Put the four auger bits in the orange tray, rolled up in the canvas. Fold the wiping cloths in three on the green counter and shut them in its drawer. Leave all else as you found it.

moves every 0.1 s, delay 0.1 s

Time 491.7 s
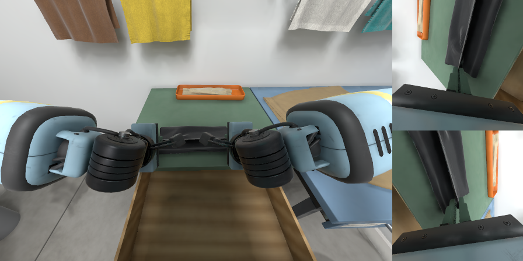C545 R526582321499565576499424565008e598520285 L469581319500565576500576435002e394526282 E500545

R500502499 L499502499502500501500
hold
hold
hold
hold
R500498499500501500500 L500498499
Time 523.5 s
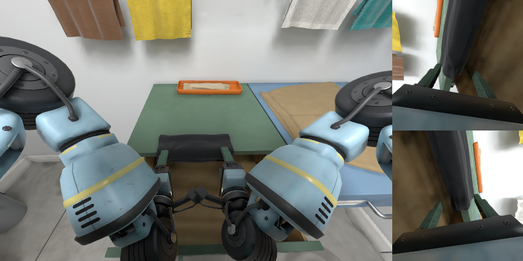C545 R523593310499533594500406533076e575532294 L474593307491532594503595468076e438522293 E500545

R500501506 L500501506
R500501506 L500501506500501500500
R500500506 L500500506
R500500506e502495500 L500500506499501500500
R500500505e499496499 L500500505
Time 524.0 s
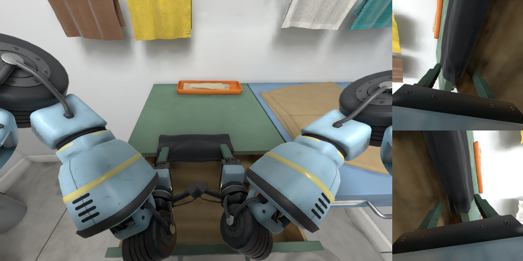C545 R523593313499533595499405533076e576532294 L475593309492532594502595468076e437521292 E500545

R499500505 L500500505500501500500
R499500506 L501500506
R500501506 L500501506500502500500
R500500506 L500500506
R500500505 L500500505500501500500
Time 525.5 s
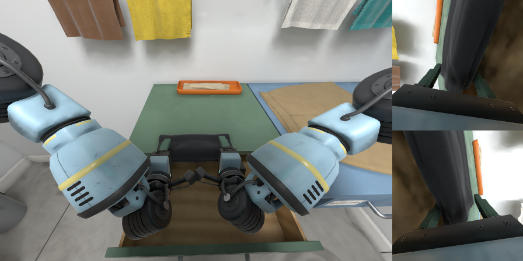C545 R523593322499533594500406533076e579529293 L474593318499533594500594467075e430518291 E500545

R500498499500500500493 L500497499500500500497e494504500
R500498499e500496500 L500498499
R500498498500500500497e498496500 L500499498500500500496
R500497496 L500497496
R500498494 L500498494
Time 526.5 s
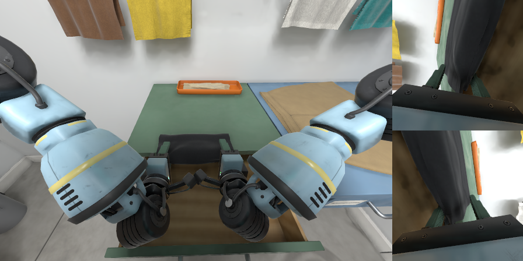C545 R522591319499533595500405533056e578528293 L475591315499533594500594467057e429518291 E500545

R500498495 L500498495
R500497494500500500496 L500497495500500500496
R500497495 L500497495
R500497496500500500496 L500497496500500500496
R500496497 L500497497
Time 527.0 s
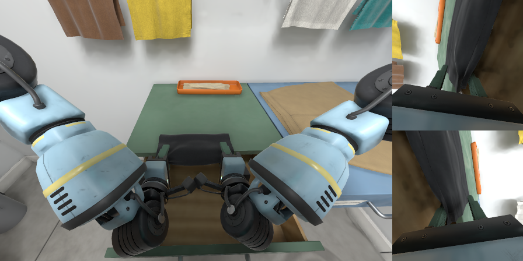C545 R522589316499533594500406533043e578528293 L475589312499533594500594467044e429518291 E500545

R500496498500500500496 L500496498500500500496
R501497498 L500497498
R501497499500500500496 L500497499500500500496
R500497499 L500497499
R500497499500500500496 L500497499500500500496
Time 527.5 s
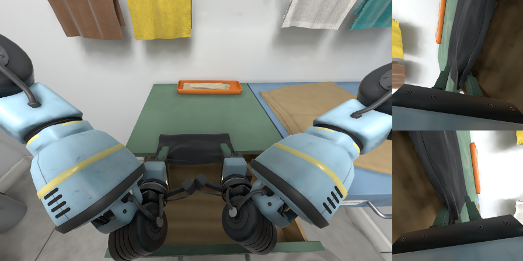C545 R523587315499533594500406533035e578527293 L475588311499533594500594467036e429517291 E500545

R500497499 L500497499
L500497499
R500498500 L500498500
R500499500e499496500
L500500500
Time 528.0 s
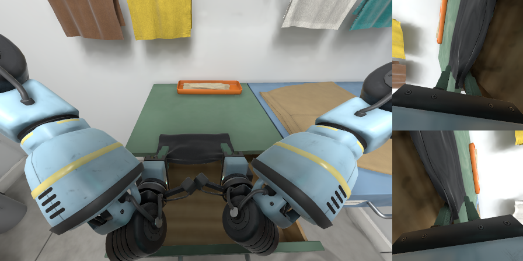C545 R523586314499533594500406533031e578525293 L475586310499533594500594467032e428516291 E500545

hold
R500500500500500500491 L500500500500500500491
hold
R499501499500500500491 L500501500500500499490
R499501498 L500502499
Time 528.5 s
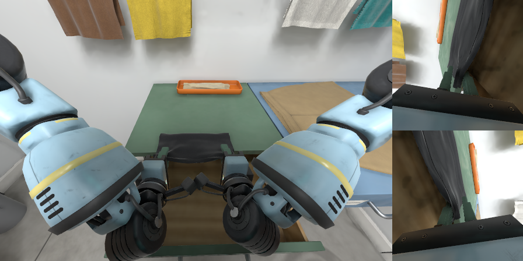C545 R523586314499533594500406533016e578525293 L475586310499533594500594467016e428516290 E500545

R500501499500500500494 L499502499501499500494
R500501499 L500502499e505499502
R500502499500500500495 L500502500500500500495
R500502499
R500502499 L500502499
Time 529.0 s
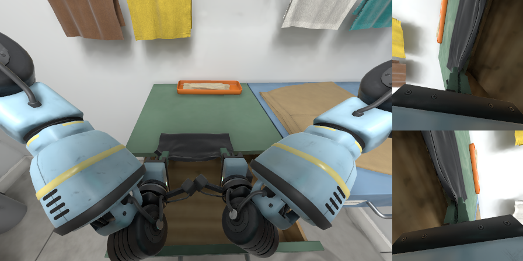C545 R522587314499533594500406533003e577526293 L474588310499532595501595468003e429517291 E500545

hold
hold
L500500500
hold
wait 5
R500495502496501500500 L500495501496500500500
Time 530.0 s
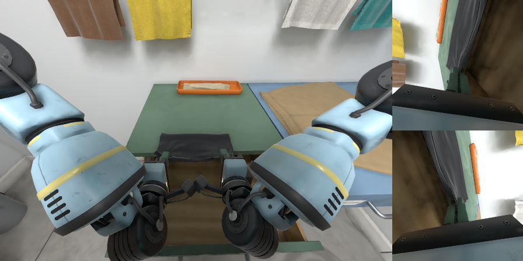C545 R522587313499533594500406533003e577526293 L475588310499532595501595468003e430517291 E500545

R500490503492501500500 L500489503491500500500
R499487503490500499500 L500486503489500500500e471484490
R499487502490499499500 L501486502490501500500e469493491
R500486502490500500500 L501486501490501500500e468499492
R500486501490500500500 L500485501490500500500e470500492
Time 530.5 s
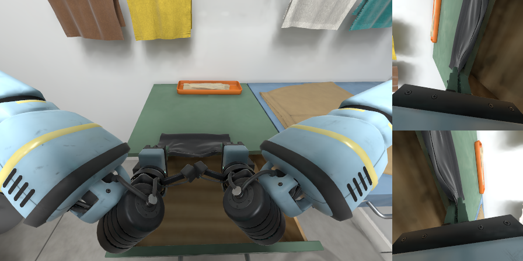C545 R522581315500548588500412548003e585518289 L475581311499549587501587451003e416511287 E500545

R500485501489500500500 L500485501489500500500e475495490
R501484500488500499500 L500484500488500500500e478494489
R501483500487500499500 L500482500488500500500e477500491
R500483499487500500500e514491491 L500483499488500500500e480505493
R500485499487500500500e514500494 L500485499488500500500e484505495
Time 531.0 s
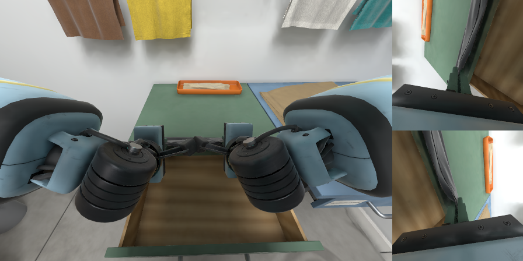C545 R522573315500564577500423564003e591511285 L475573311499565576501576435003e405510283 E500545

R501489499488500500500e511502496 L500488499488501500500e489502494
R501490498489500500500 L500490498489500500500
R500491495490500499500 L499491495490500500500
R500493492490500499500 L500493493490500500500
R500494491491500500500 L500494492490500500500
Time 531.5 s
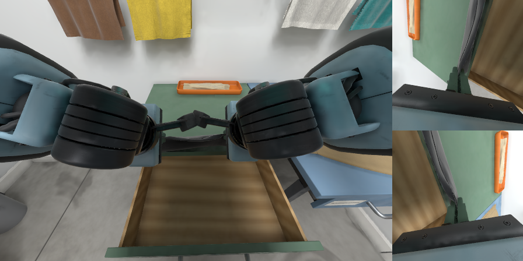C545 R522567312500580560499440580003e597509282 L475567309500580560501560420003e399510279 E500545

R500495491491500500500 L500496491491500501500
R500498492491500500500e503505501 L500497492491500500500
R500502493493500500500e501511504 L500501493494500500500
R501506495e501511504 L500506495497500500500
R500510495498500500500e500509504 L500511495498500500500
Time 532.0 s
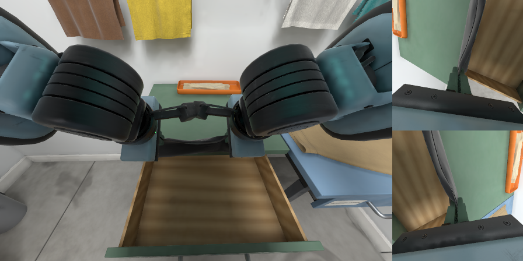C545 R522566309500587549500451587003e598511282 L475566305500587550501550413003e399509279 E500545

R500514496e498509504 L500514495498500500500
R500516497499500500500e499507503 L500516496498500500500
R500517498498500500500 L500517498
R500516499 L500516499499500500500
R500515500 L500516500
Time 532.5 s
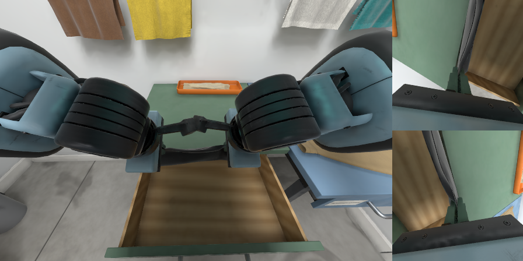C545 R522575307500588547500453588003e597516284 L475575303500588547501547412003e399514281 E500545

R500515500 L500516501e502505503
R500516501 L500516501
R500517502 L500516502
R499517503 L500517503
R499517504 L500518504
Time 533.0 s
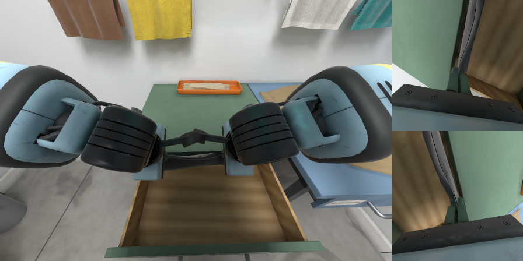C545 R522584308500588547499453588003e597522286 L475584304500588547501547412003e400518283 E500545

R500517504 L500517504
R500511503 L500510502
L500503501
hold
hold
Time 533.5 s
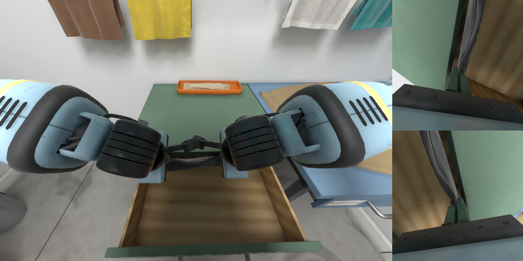C545 R522588309500588547499453588003e596525287 L475588305500588547501547412003e400521284 E500545

hold
hold
hold
hold
R501507500 L500507501
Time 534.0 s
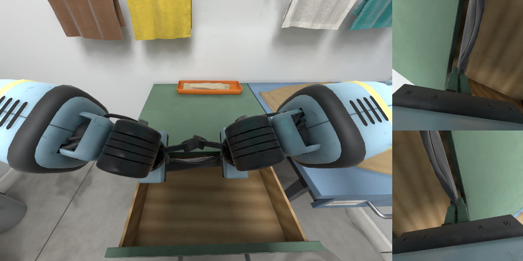C545 R522588309500588547499453588003e596525287 L475588305500588547501547412003e400521284 E500545

R501514501 L500514501
R501516501 L500517501
R500515500500500501500 L500515500
R500513496 L500514496
R500512492499500500500e498505502 L500512492499500500500
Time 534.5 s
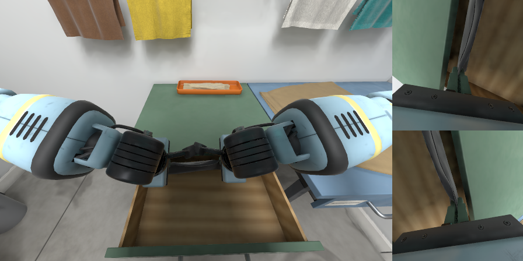C545 R522595309499588547500453588003e596529288 L475595305500588547501547412003e401525285 E500545

R500512489e497503502 L500511489e503502503
R500511486498500500500 L500512486498500500500
R500511484 L500512484
R500513484 L500514483498500500500
R500513484499500500500 L500512484
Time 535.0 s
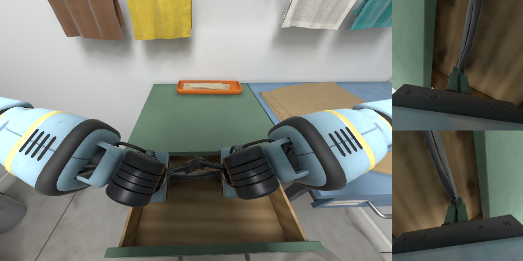C545 R522602301499589545500455589003e595533289 L475602297500589545501545411003e403529287 E500545

R501513485498500500500 L500512485
R500513486 L500513486499500500500
R500512488 L500513487
R500512489 L500513489
R500512490 L500512490
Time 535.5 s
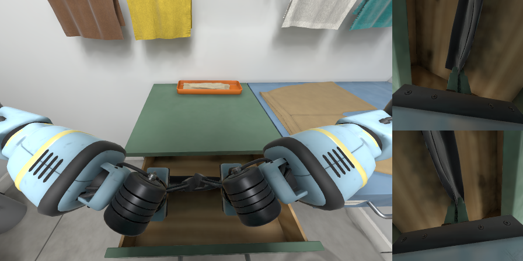C545 R522609294499590544499456590003e593538290 L475609290500590544501544410003e406535289 E500545

R500511492 L500511492
R500510493 L500510494
R500510495 L500510495
R500509497e498503501 L500509496
R500506498
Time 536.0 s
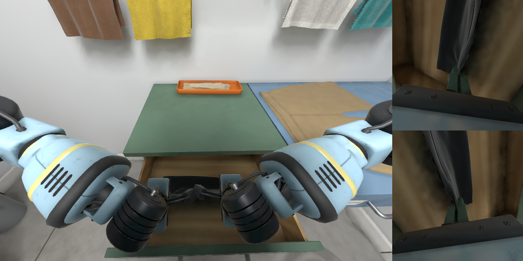C545 R522614291500590544499456590003e591542291 L475615287500590544501544410003e407540290 E500545

L500502499
hold
hold
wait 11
R500500500500500500510 L500500500500500500510
R500500500500500500506 L499500501500500500506
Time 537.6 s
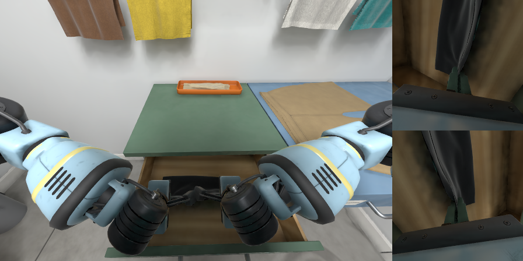C545 R522615290500590544499456590003e591542291 L475615287500590544501544410003e408540290 E500545

R500500500500500500507 L499500501500500500507
hold
hold
hold
R499499500500500500508 L500500500500500500508
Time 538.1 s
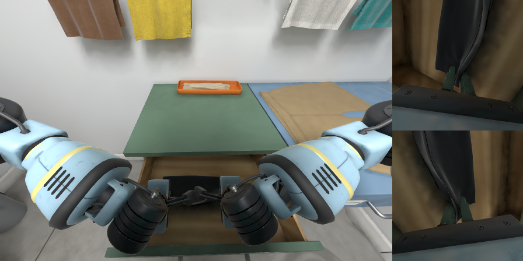C545 R522615290500590544499456590014e591542291 L475615287500590544501544410014e407540290 E500545

hold
hold
R501499499 L500498499
R501497498 L500496498499499500500
R500494496499500500500 L500494496
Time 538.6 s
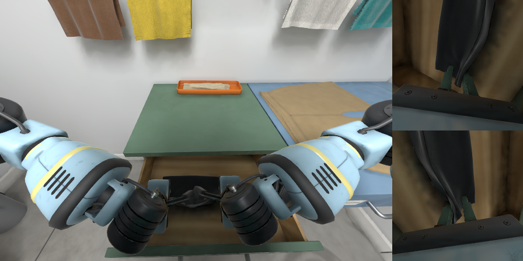C545 R522615290500590544499456590022e591542291 L475615287500590544501544410022e407540290 E500545

R500491494499500500504 L500492494499500500504e502493500
R501489494 L500489494e502489500
R501487496499500500500 L500487495
R500484498498500500500 L500484497498500500500
R500480500497500500500 L500480500497500500500
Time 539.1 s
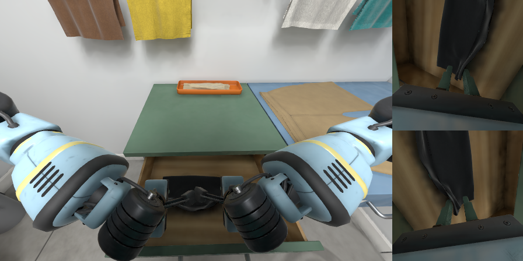C545 R522610288499590543499457590026e591539291 L475610284500590543501543410026e408536290 E500545

R500476502497500500500 L500475503497500500500
R501472503497500499500 L500472504497500500500
R501470505e505476495 L500470505
R500470507501500500500e505476495 L500470507501500501500
R500469510503500500500 L500468510502500501500e494477493
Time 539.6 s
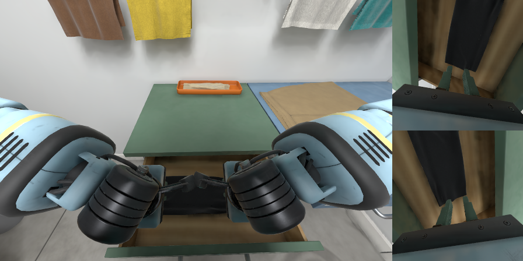C545 R522594289500592539499461592026e595527288 L475595286500592538501538408026e403524286 E500545

R501468512503500500500 L500467513503500500500e494477491
R500467515503500500500 L500467515503500500500e493480491
R500467517503500500500 L500467517503500500500e492483491
R500475514 L500474514503500500500e495487493
R500488507 L500488506e498494497
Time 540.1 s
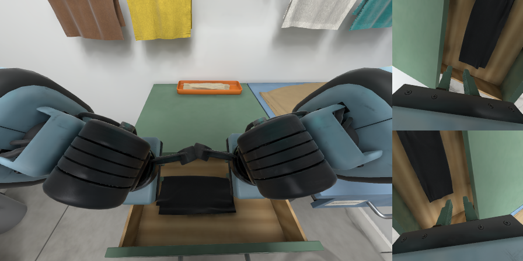C545 R522577297499590544500456590026e598517284 L475577294499590543501543410026e400514282 E500545

L500498502e500498499
hold
L500500500
B505501500
B518504500
